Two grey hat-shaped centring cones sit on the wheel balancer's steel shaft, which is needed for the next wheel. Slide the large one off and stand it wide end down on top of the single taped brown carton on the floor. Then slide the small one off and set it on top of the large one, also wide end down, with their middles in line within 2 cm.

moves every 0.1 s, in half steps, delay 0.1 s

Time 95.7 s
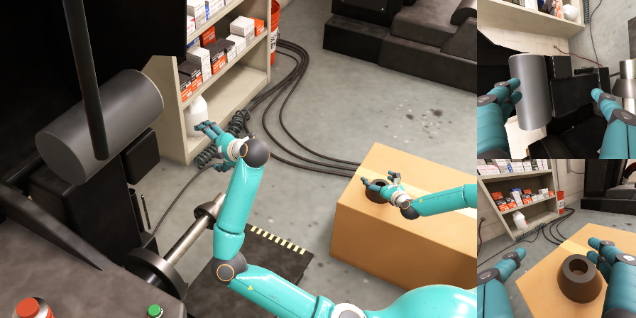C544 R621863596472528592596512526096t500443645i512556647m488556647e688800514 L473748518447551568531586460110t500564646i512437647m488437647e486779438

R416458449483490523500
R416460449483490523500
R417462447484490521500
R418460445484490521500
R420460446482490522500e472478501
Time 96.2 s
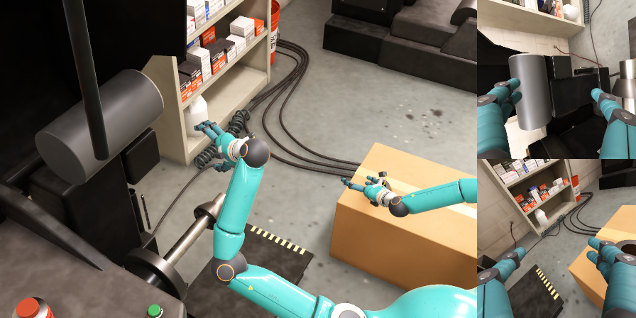C544 R598852582457534584588536530096t500443645i512556647m488556647e684794514 L473748518447551568531586460110t500564646i512437647m488437647e486779438

R420462446483490523500e472482501
R418464445484490521500e470488502
R421464444484490521500e470492502
R420464442484490521500e468490501
R420464442483490523500
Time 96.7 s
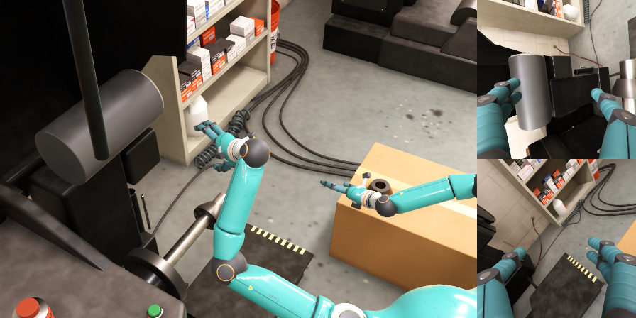C544 R575841566442536574575559530096t500443645i512556647m488556647e676790514 L473748518447551568531586460110t500564646i512437647m488437647e486779438

R419462444483490523500
R421466444484490521500
R420466442484490521500
R421468440483490523500
R422468438483490523500
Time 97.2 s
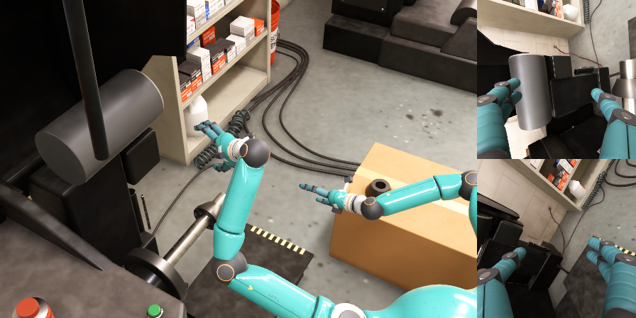C544 R552831550429533562558577526096t500443645i512556647m488556647e665790514 L473748518447551568531586460110t500564646i512437647m488437647e486779438

R422468438484490521500
R422468438484490521500
R424468439484490521500
R422470438483490523500
R423470436483490523500
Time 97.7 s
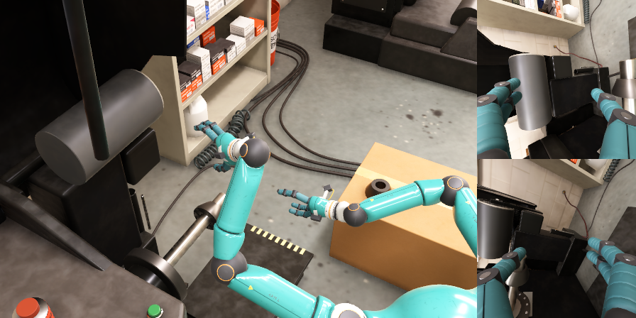C544 R527821531417525549536592515096t500443645i512556647m488556647e647795512 L473748518447551568531586460110t500564646i512437647m488437647e486779438

R423472436484490521500
R424472435486490522500
R424472435486490522500
R426472438484492521500
R433476442485492519500
